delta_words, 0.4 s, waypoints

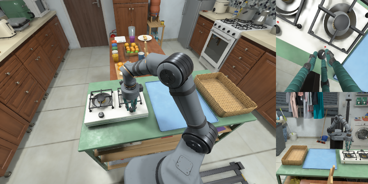R -43 625 442, 0 100 0, 14 0 99, 33. Base. Head -10 47. Camera 730, 0 73 68, 100 0 0

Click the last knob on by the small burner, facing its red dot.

R down 9 close 10 B500500500
